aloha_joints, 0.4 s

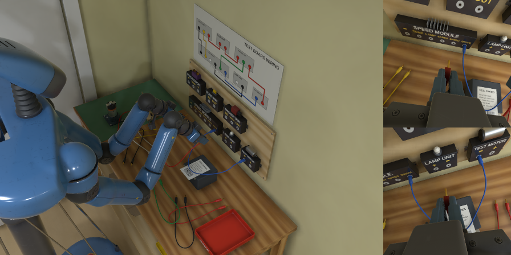R joints -22 34 106 -17 -102 18, 656 -58 221, 63 -6 -77, -10 -100 -1, 10. L joints -16 29 118 -12 -103 10, 634 103 245, 71 1 -71, 2 -100 0, 10. Torso joints 593. Base. Camera -56 -1070 1437, 40 62 -68, 84 -54 0
[-0.282, 0.502, 2.060, -0.214, -1.790, 0.168, 0.11, -0.376, 0.589, 1.846, -0.298, -1.789, 0.312, 0.11, 0.593, 0.000, 0.000, 0.000]

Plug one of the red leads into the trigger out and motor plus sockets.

[-0.368, 0.533, 2.015, -0.279, -1.770, 0.210, 0.00, -0.166, 0.483, 1.934, -0.137, -1.738, 0.140, 0.00, 0.593, 0.000, 0.000, 0.000]
